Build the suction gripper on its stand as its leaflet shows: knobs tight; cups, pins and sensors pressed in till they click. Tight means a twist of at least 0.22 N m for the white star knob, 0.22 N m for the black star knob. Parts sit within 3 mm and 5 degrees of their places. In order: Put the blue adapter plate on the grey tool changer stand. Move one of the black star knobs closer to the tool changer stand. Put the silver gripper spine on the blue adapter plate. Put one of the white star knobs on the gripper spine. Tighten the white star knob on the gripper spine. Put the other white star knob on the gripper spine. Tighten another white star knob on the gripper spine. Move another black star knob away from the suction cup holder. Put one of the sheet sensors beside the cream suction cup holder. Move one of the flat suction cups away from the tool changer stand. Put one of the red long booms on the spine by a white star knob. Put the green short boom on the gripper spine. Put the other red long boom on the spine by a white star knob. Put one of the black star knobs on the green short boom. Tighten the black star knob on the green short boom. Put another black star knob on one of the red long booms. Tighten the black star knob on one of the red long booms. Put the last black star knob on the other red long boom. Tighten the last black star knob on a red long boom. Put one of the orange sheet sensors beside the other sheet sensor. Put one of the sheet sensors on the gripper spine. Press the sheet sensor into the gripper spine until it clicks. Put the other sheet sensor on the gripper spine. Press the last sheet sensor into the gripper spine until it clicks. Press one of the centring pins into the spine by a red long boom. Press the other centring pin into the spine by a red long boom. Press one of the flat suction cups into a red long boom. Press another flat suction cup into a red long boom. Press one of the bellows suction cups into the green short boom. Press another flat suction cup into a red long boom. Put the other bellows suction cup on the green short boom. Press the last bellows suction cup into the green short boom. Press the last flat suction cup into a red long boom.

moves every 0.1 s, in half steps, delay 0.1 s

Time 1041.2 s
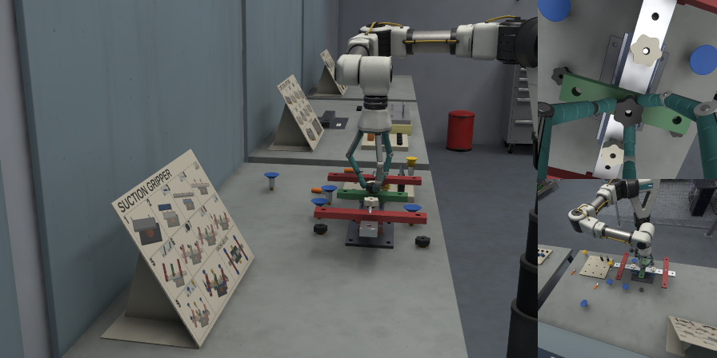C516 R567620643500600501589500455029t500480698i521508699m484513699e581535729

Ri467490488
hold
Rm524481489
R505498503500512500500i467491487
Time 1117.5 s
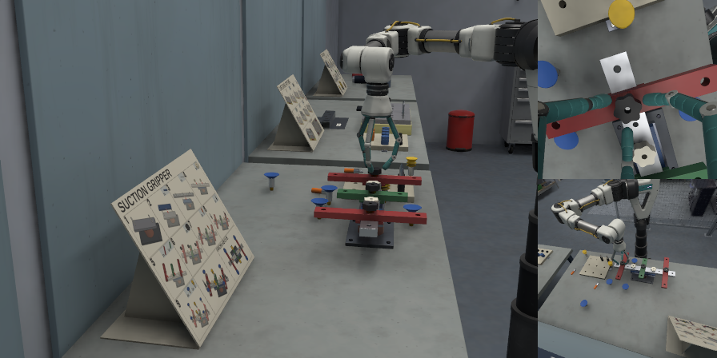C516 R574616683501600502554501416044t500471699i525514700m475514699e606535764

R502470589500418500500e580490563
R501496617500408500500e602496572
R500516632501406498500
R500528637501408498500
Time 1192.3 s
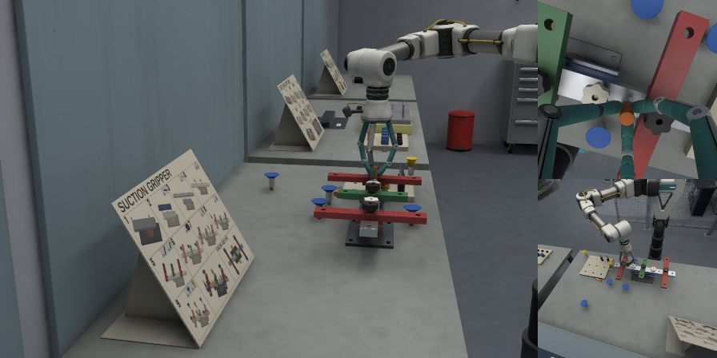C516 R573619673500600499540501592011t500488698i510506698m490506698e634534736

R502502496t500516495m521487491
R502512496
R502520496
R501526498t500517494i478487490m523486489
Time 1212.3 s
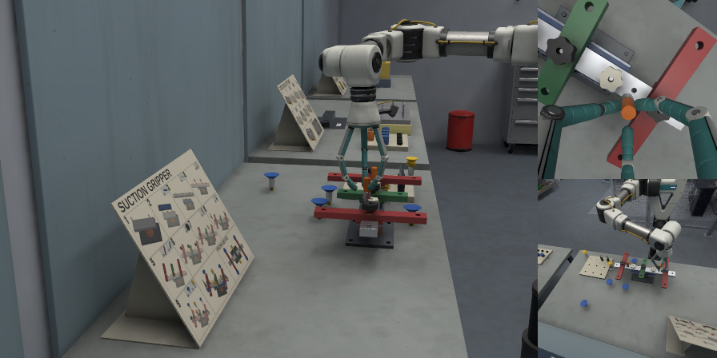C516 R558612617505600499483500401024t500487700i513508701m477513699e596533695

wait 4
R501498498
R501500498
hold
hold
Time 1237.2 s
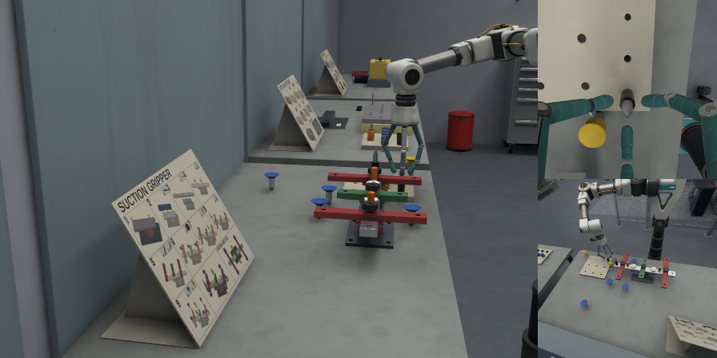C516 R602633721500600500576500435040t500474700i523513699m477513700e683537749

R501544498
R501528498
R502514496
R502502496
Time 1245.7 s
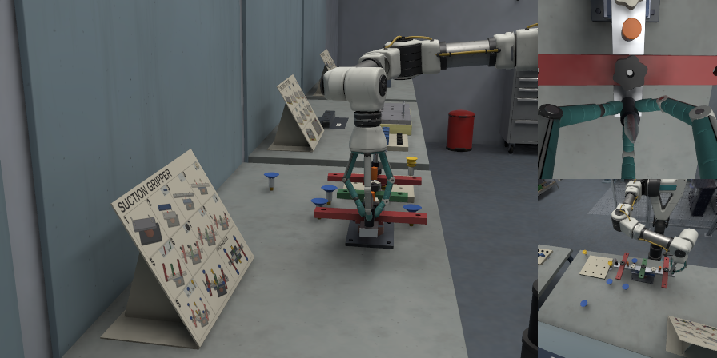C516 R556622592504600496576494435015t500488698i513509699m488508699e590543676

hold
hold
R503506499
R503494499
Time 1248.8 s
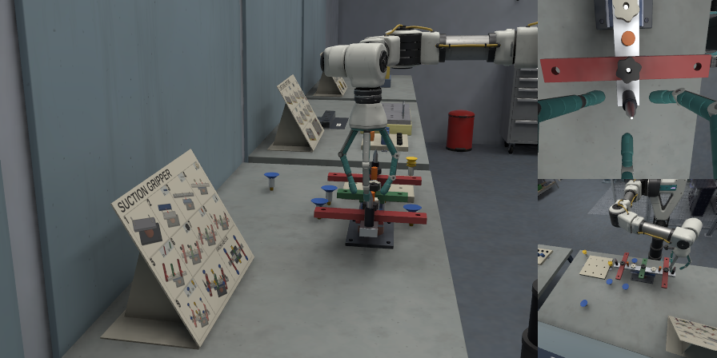C516 R556607595503600497572495431063t500462699i532519699m467519700e590536677

R475492620503522499500
R470514630502520501500
R470524629502518501500
R470528629504518502500e541506582
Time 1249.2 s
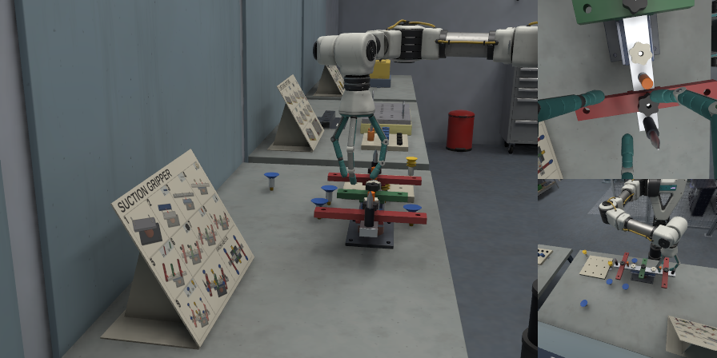C516 R551605614502600497563496423064t500462699i533519699m467519700e594533691

R470530629504518500500
R470530629504518500500
R470530629502516501500
R470530629502518501500
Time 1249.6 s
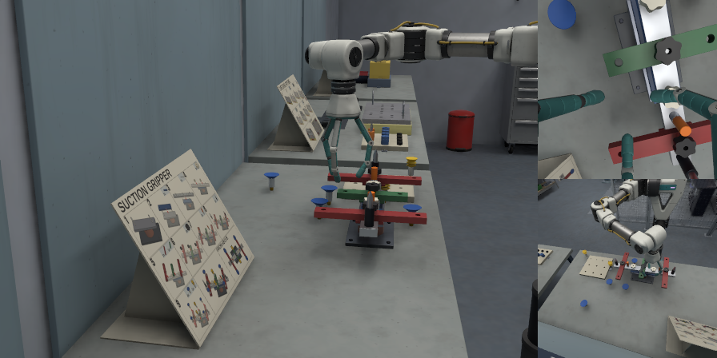C516 R546611636502600498555497417064t500461699i533519699m467519700e601534704

R470530629502518501500
R471532627504518502500
R471540622504518502500
R474550613503518504500
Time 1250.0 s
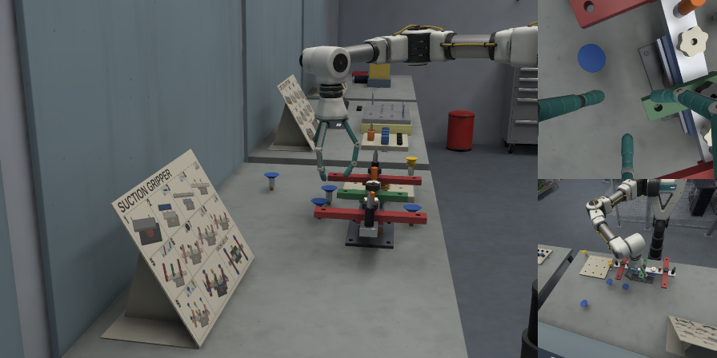C516 R540616658502600499546498411064t500461699i533519699m467519700e608537713

R479566595503518504500
R485580573503518504500
R491580545502516501500
R496566521502512501500
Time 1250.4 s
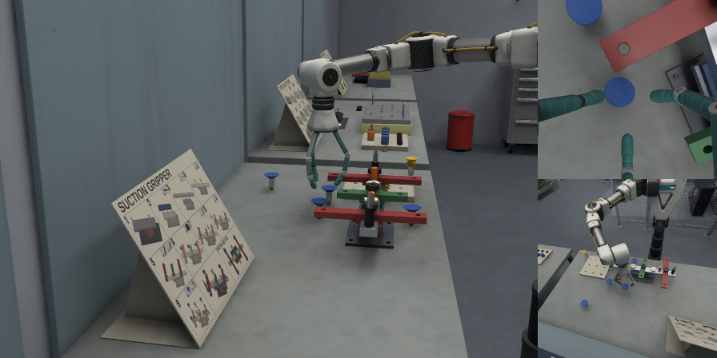C516 R537628674500600500537500407064t500461699i533519699m467519700e613542718

R500540504
R501518498
hold
hold
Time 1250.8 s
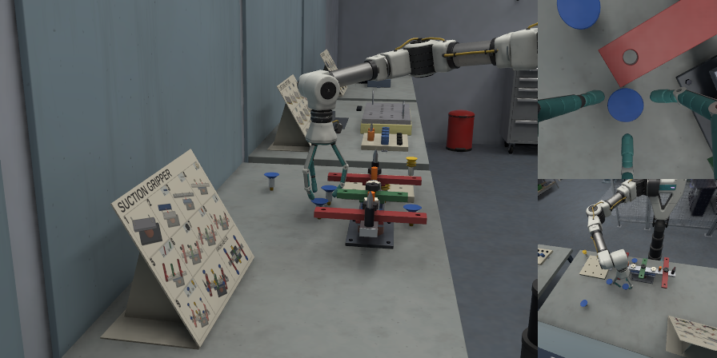C516 R536635676500600500533500406064t500461699i533519699m467519700e613546718

hold
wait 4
R501514498
R500532500
R500548500
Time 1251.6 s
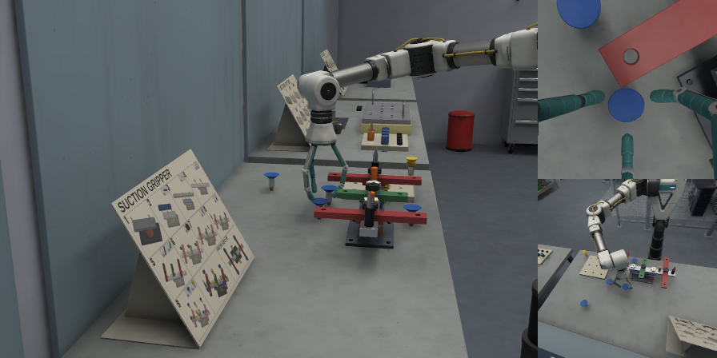C516 R536636676500600500533500406064t500461699i533519699m467519700e613546718

R500550500
R501548498
R502540496
R502526496
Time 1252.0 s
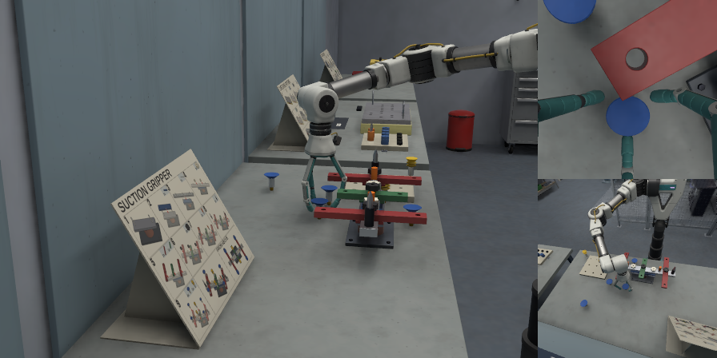C516 R536645676500600500533500406064t500461699i533519699m467519700e612550716

hold
hold
hold
R504498497t500502500i498499500m502499500
Rt500508500i493496500m507496500
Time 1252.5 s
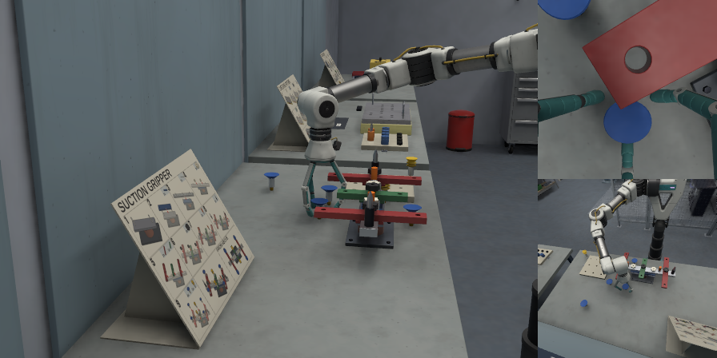C516 R536647676500600500533500406064t500462699i533519699m467519700e612552716

Rt500512500i490494500m510494500
Rt500512500i490494500m510494500
Rt500512500i490494500m511494500
Rt500511500i490494500m510494500
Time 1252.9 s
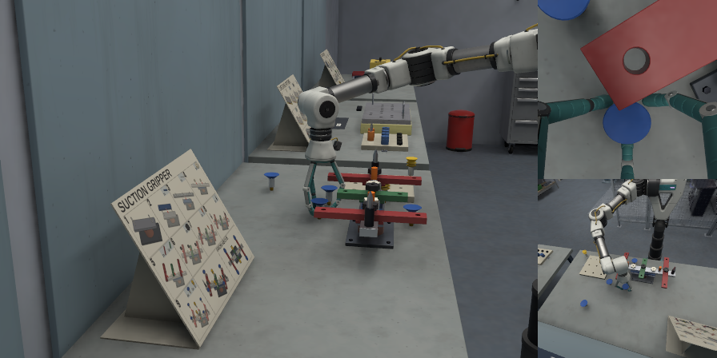C516 R536647676500600500533500406039t500475699i523513699m477513700e612552716

Rt500511500i490494500m510494500
Rt500504499i494497498m505497498
Rt500501500i499500500m501499500
Rt500504499i495497498m506497498
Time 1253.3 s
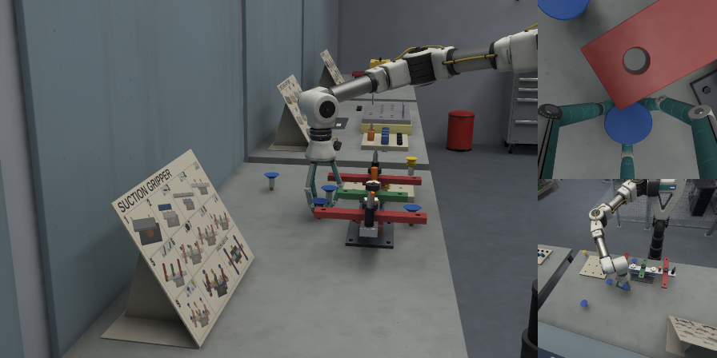C516 R536647676500600500533500406018t500485699i513508699m487508699e612552716

Rt500511497i487492496m514492496
Rt500516494i479488491m521488491
R501494498t500516494i479488491
R501476498
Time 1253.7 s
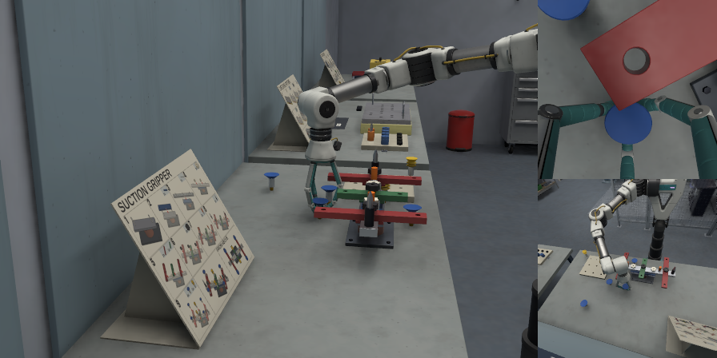C516 R536647676500600500533500406014t500487698i512507699m488507699e612552716

R501456498t500514495
R502446496e501472507
R502448496
R504466497
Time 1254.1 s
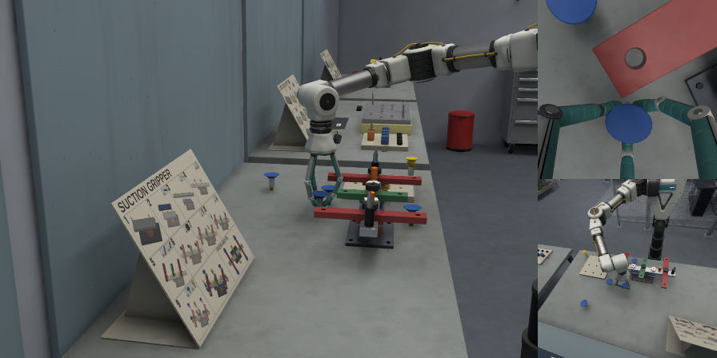C516 R536641676500600500533500406013t500488698i511507699m489506699e613549717

hold
hold
R501496498
hold
hold
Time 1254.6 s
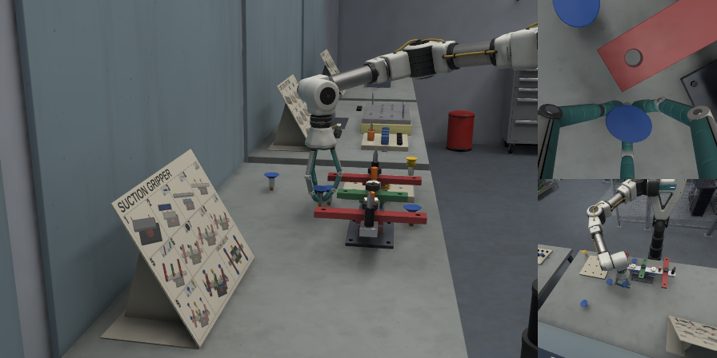C516 R536638676500600500533500406012t500488698i511507698m489506698e613547717

R502470496
R503438499
R507402504497500501500
R515382510496500500500
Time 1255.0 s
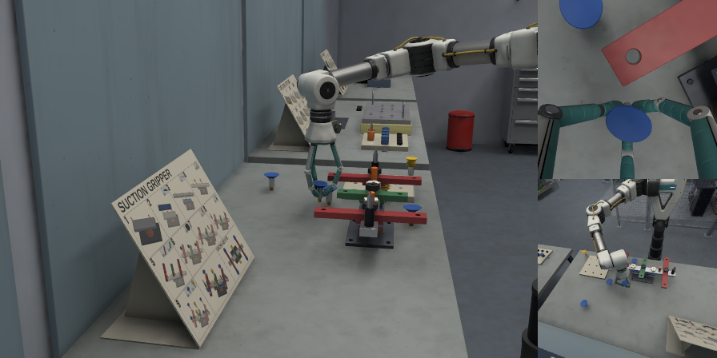C516 R536633676500600500533500406012t500488698i511507698m489506698e613545718

R535386529
R549404545495500497500
R554446548
R544482541
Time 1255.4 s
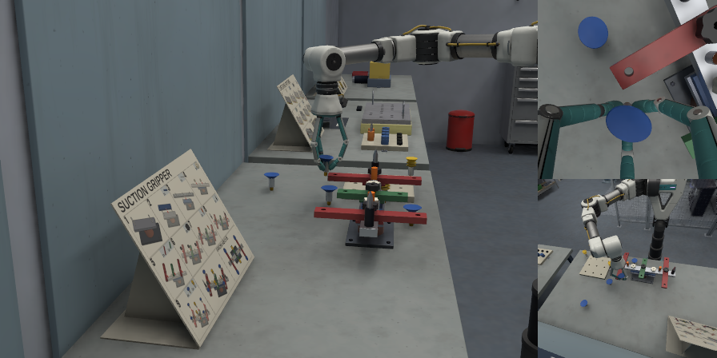C516 R541616681500600498533498406012t500488698i511507698m489506698e618538724

R528500523
R513504509i482488492
hold
hold
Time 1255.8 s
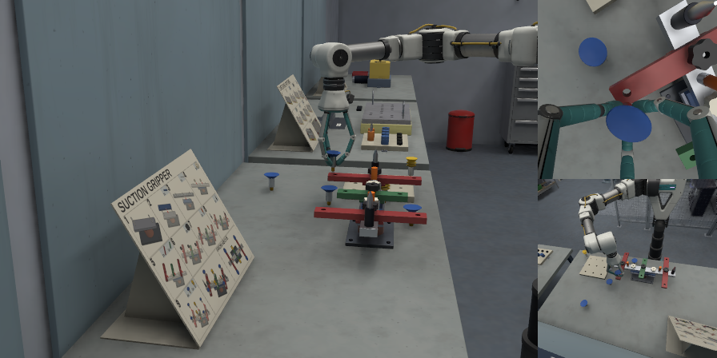C516 R545615686501600497533497406012t500488698i511507698m489506698e624537729

hold
R510502507501500498500
R516508517504500497500
R516510517
R510510507
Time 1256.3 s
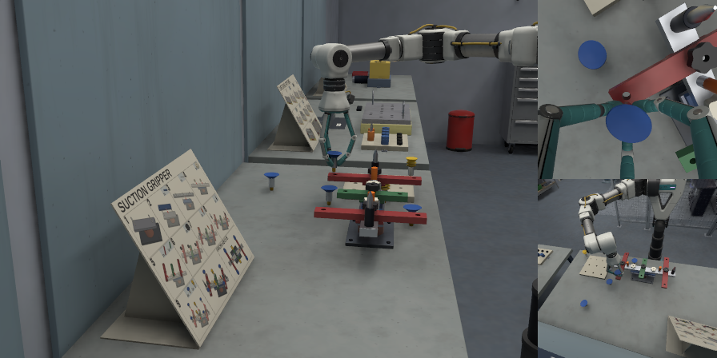C516 R547616687502600497533497406012t500488698i511507698m489506698e625537729

R504508500501500498500
R501510498
R501510498
R503510499
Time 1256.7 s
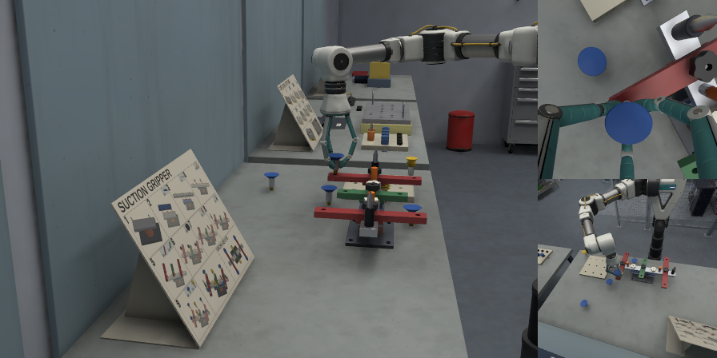C516 R548618688503600498533497406014t500487698i512507699m488506699e625538730

R504506497
hold
hold
hold
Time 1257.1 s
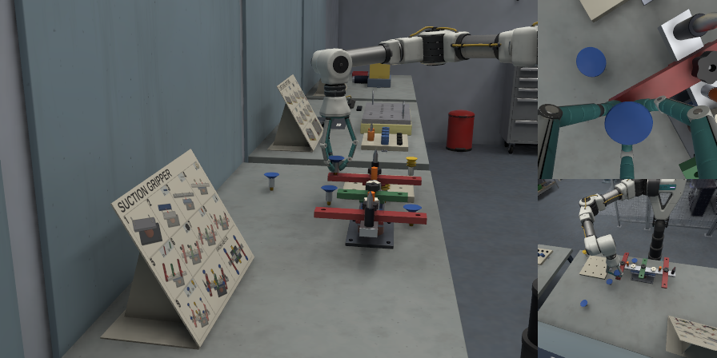C516 R548620689503600498533497406014t500487698i512507699m488506699e625539730

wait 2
R501506498t500521492i472482486m530484486
R501514498t500524490i468481483m533482483
R502520496
R504522497m533482483
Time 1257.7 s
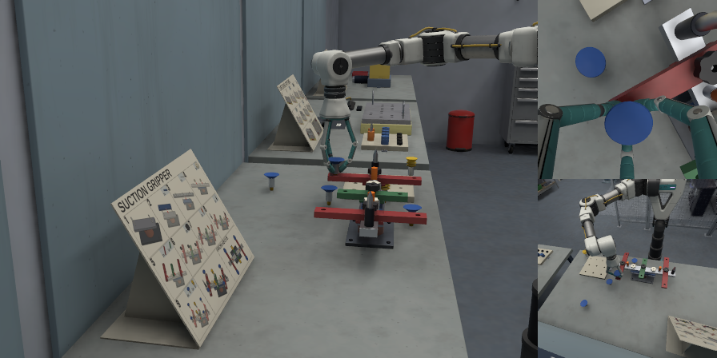C516 R548621689503600498533497406013t500488698i512506699m488506698e625539729

R504526497i467481483
R503532499
Rt500525490i468482484
R503530499
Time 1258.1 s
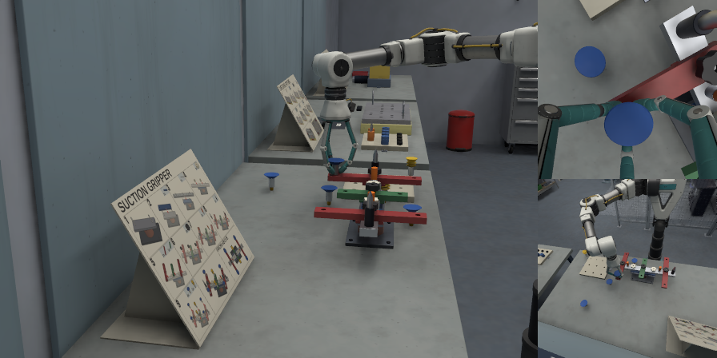C516 R547622688502600498533497406013t500488697i512506698m488506698e625540729

hold
hold
R503516499
R503504499
R504492497
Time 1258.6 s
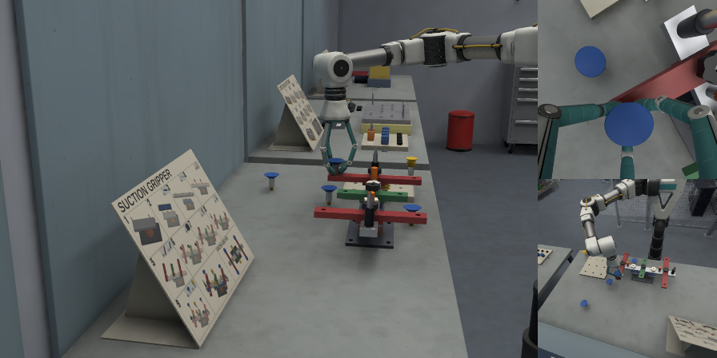C516 R547622688502600498533497406013t500488697i512506698m489506698e625540729

R504486497
R504484497
hold
hold
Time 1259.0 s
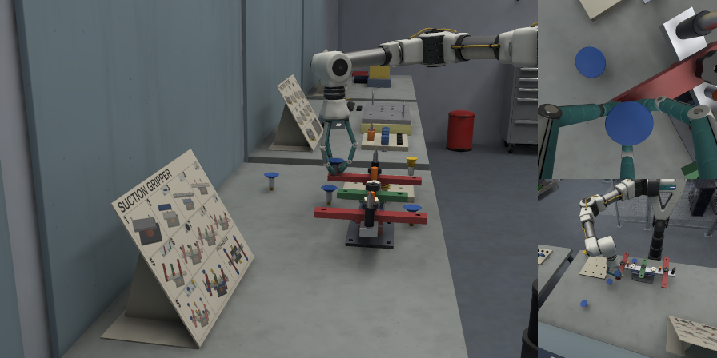C516 R547621689503600498533497406013t500488697i512507699m488507698e625540729

hold
R504486497t500512496i483490493m517490493
Rt500500499i499500500m501500500
R504484497t500499500i501500500m499500500
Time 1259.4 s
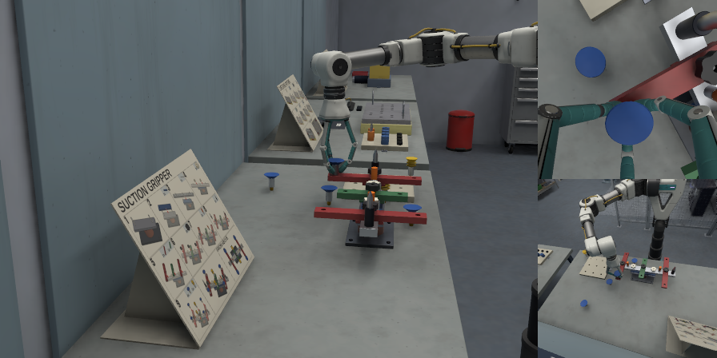C516 R547621689503600498533497406014t500488698i512507699m488507699e625539730

Rt500499500i501501500m499501500
R504490497t500498500i501501499m499501499
Ri502501499m499501499
R502494496t500490500i508505500m492505499
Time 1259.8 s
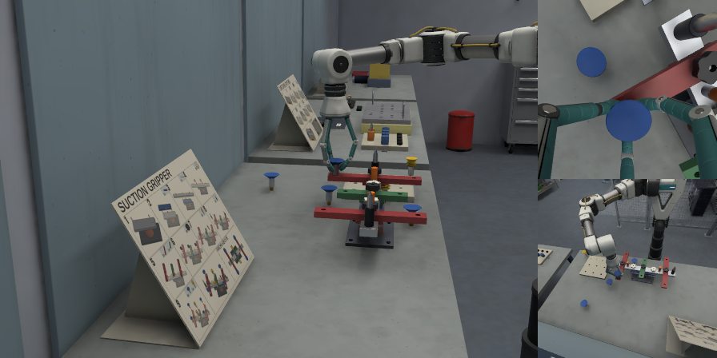C516 R548619689503600498533497406019t500485698i514508699m485508699e625539730

Rt500482501i513507501m488507501
Rt500477501i516509501m484509501
Rt500487501
Rt500496501
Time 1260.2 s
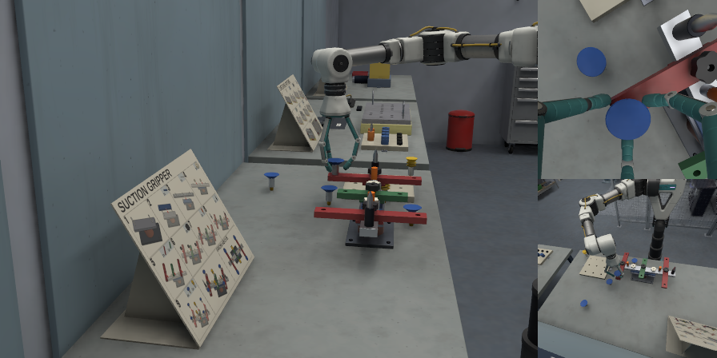C516 R548619688503600498533497406050t500467699i526515700m474515699e625539730

hold
hold
R501470498t500499500i501501500m499501500e503484504
R502442501
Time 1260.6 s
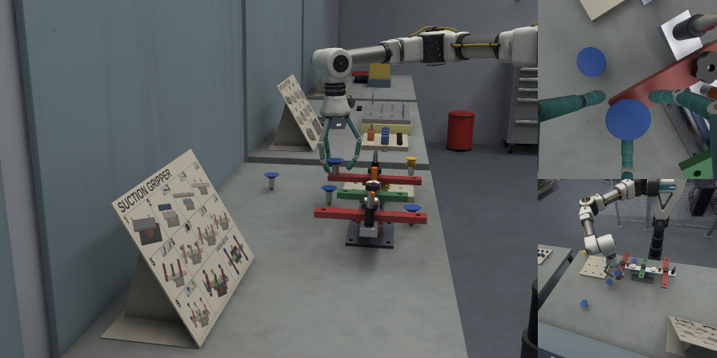C516 R548619689503600498533497406062t500462700i532518700m468518699e625539730

R501420521i501501500
R500422545501500503500
R495464576503500504500
R493514593
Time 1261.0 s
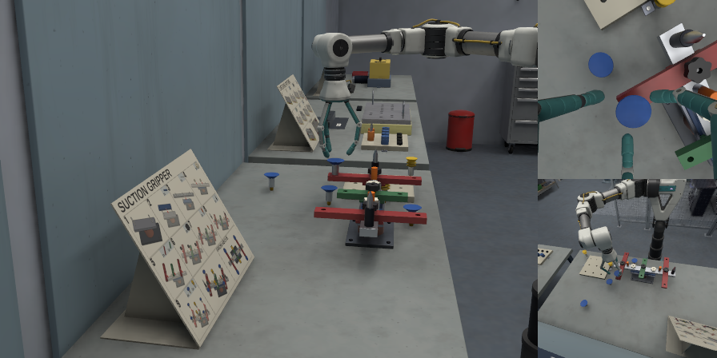C516 R547607693502600498533498406064t500461700i533519700m467519699e626534731

R494564587504500502500
R496592565
R499604538
R501606516
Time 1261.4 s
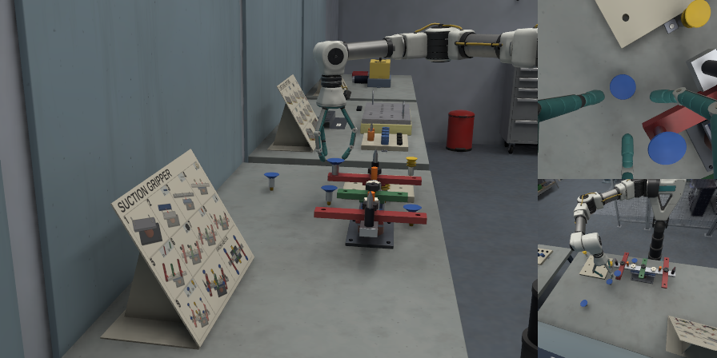C516 R546618707501600499533499406064t500461700i533519700m467519699e630536733

R504592502
R504572497501500503500e500526496
R502542496
R502518496
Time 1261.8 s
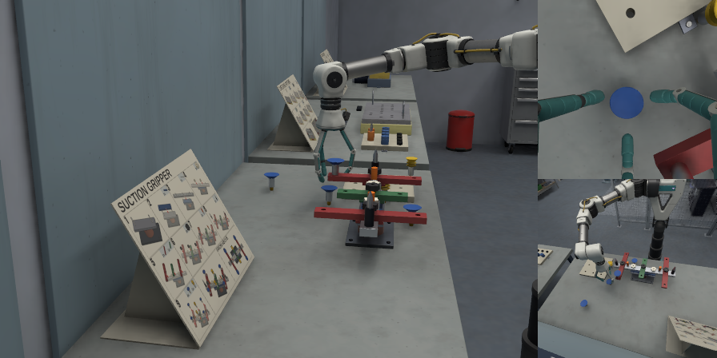C516 R546633708501600500533500406064t500461700i533519700m467519699e630543733

R502506496
hold
hold
hold
R502514496
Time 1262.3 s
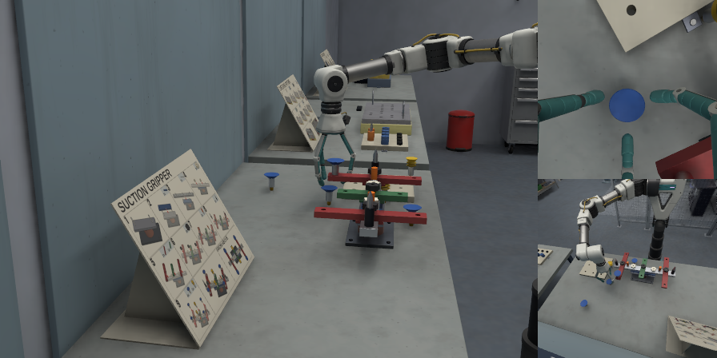C516 R546635708500600500533500406064t500461700i533519700m467519699e630543733

R500532496
R500548496
R499552497
R501550498
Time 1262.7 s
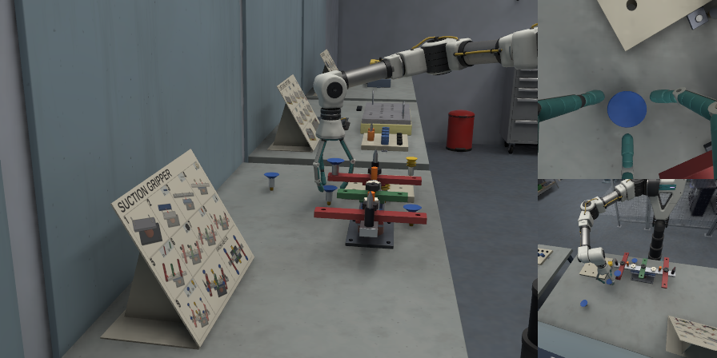C516 R545640708500600500533500406064t500461700i533519700m467519699e629545732

R503540499502500501500
R504526497
hold
R502502496
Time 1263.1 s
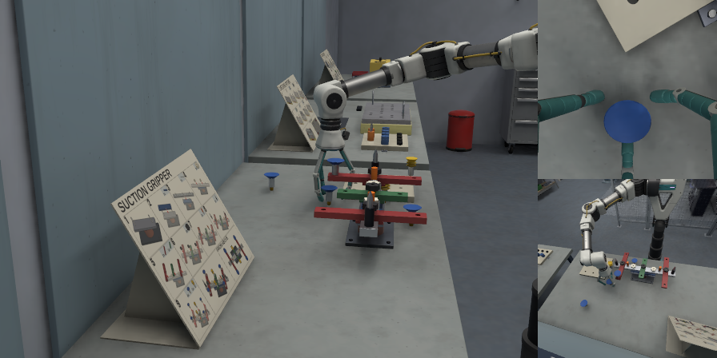C516 R545647708500600500533500406064t500461700i533519700m467519699e628549731

hold
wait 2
Rt500506500i495497500m505497500
Rt500511500i490494500m509494500
Rt500512500i490494500m510494500
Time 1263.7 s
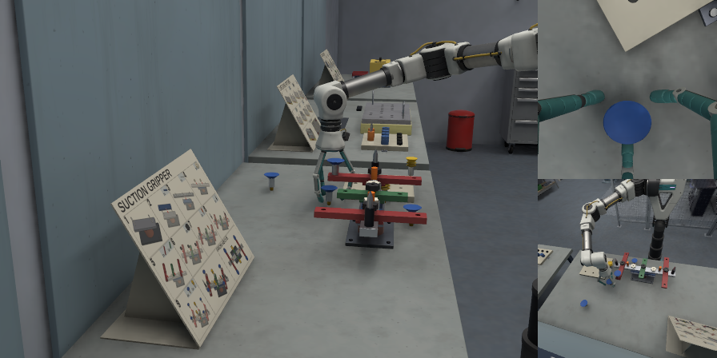C516 R545647708500600500533500406062t500462700i532519700m468519699e628549731

Rt500513500i489494500m510494500
Rt500513500i489494500m510494500
Rt500513500i489494500m510494500
Rt500503499i497498499m503498499
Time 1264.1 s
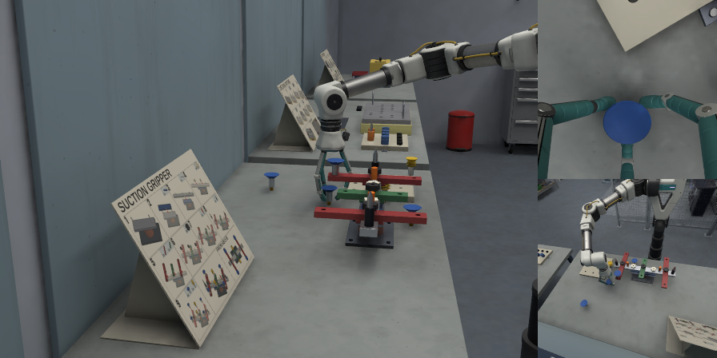C516 R545647708500600500533500406030t500480700i518511700m481511700e628549731

Rt500508498i491494497m510495497
Rt500513495i484490493m516491494
Rt500515495i482490493m518490493
R502486496i482490493
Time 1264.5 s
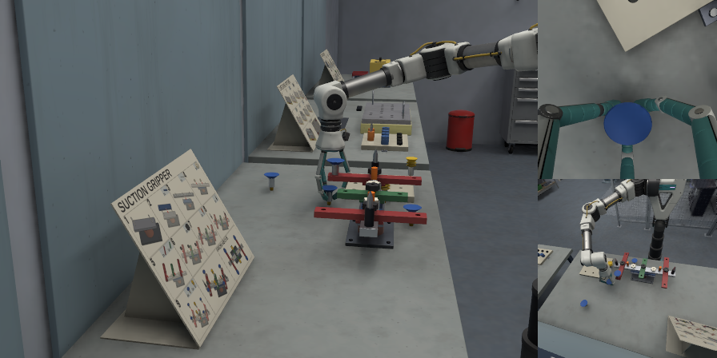C516 R545647708500600500533500406015t500487699i512507699m487507698e628549731

R502466496m517490493
R501450498i482489493m518490493
R501444498t500513496
R501456498m519490492
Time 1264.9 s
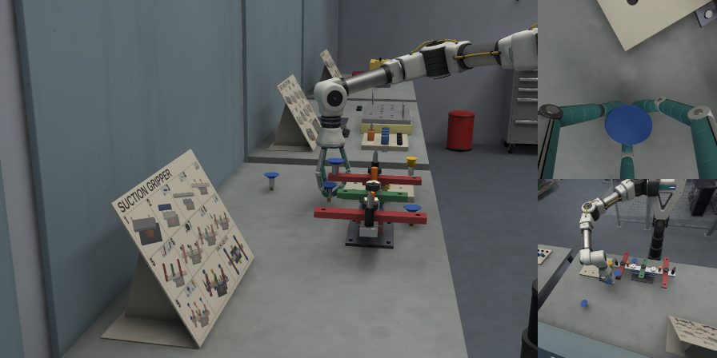C516 R545644708500600500533500406014t500488698i511507698m488507698e629547731

R502474496t500514495i482489492
Rm519489492
hold
hold
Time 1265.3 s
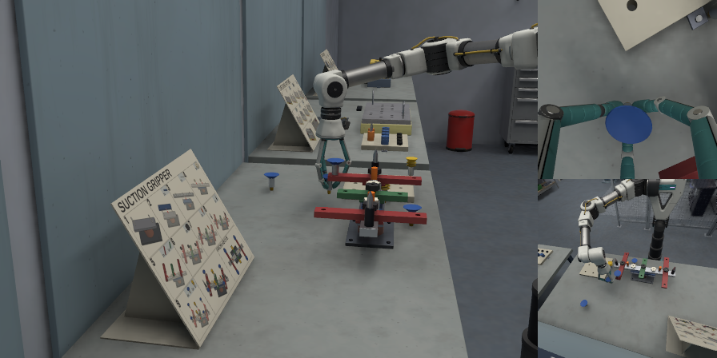C516 R545638708500600500533500406013t500488698i511507698m488507698e629545732

R503466499
R501436498
R501396498498500499500
R504374497
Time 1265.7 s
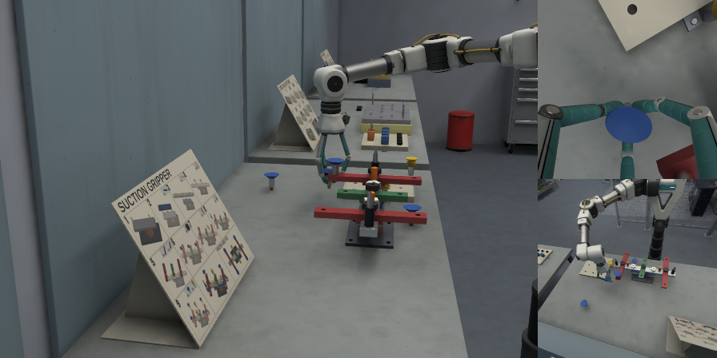C516 R545633708500600500533500406012t500488698i511507698m489507698e630544732

R508360493
R517358488498500499500e512444511
R542370474
R567390460498500499500
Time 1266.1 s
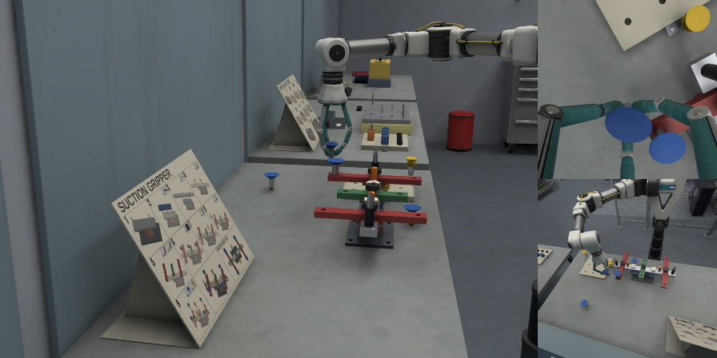C516 R547610707500600499533499406012t500488698i510507698m489507698e632536734

R593424444
R610456433
R622482428497500496500
R626496425
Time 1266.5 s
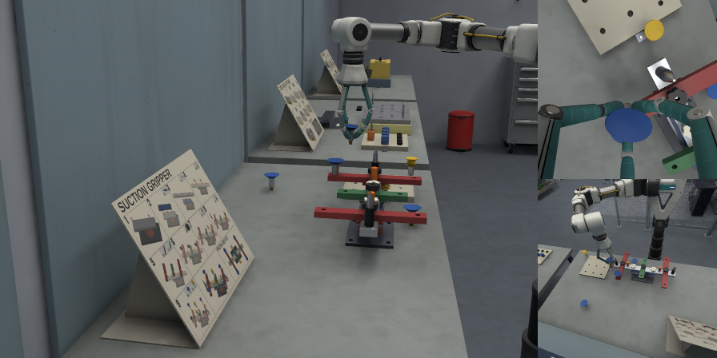C516 R562598699500600499533499406012t500488698i510507698m489507698e640530739

R626504425
R623508426e562504525
R617518429496500498500e554506521
R610530435e550508516
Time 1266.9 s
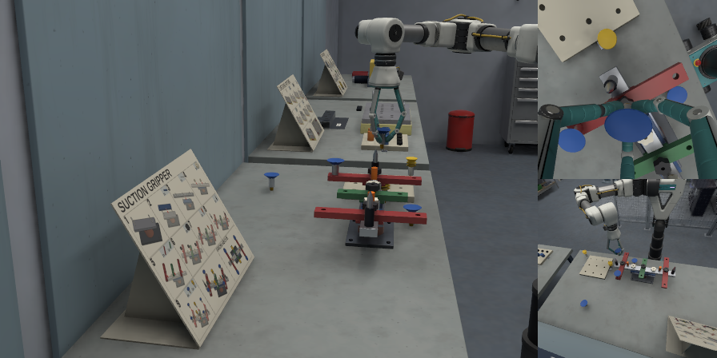C516 R582599687500600498533498406012t500488698i510506698m489507698e650531743

R591550445
R568564458
R542570474
R522562484
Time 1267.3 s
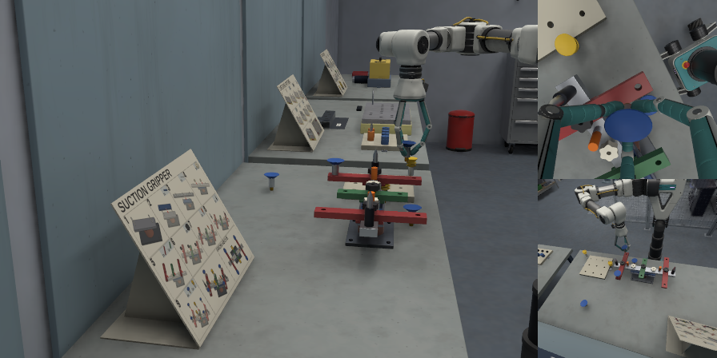C516 R597608678501600497533497406012t500489698i510506698m489507698e656533745

R510542494498500499500
Rt500511497i485492494m515490494
Rt500508498i489493496m512492496
R502498496
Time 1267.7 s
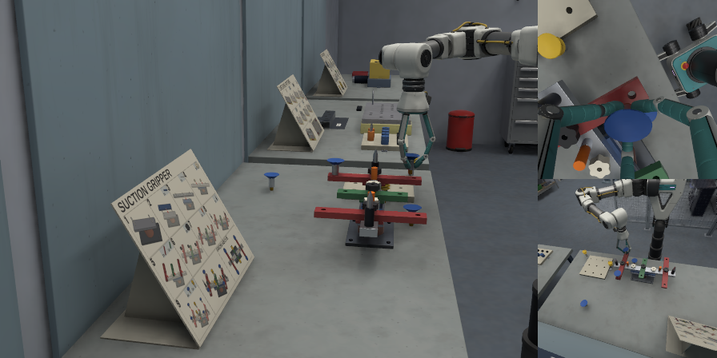C516 R598615677501600496533496406012t500488698i510506698m488507698e656536745

Rm512492495
Rt500509497i488494495
R508500497501500503500
R521506499505500507500
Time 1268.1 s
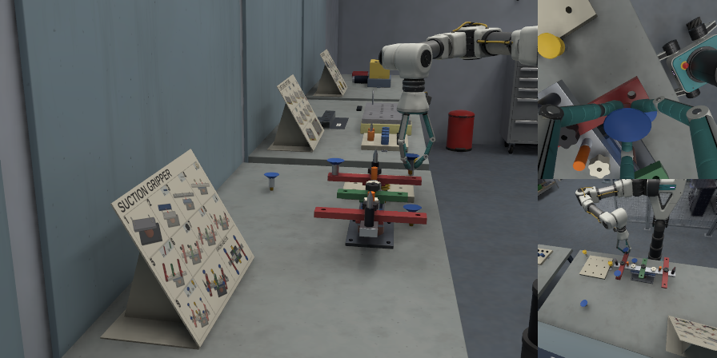C516 R598615677501600496533496406012t500488699i511506698m488506699e657536745

R525510499507500508500
R521510499
R510508498
R504510497
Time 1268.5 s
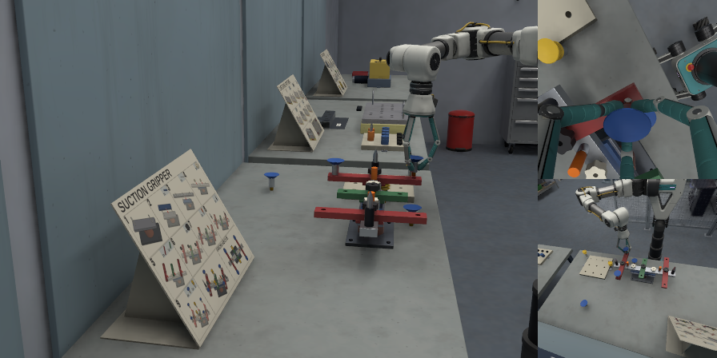C516 R601617678497600499533500406013t500488699i511506698m488506699e659536746

R502510496
R504510497
R502508496
hold
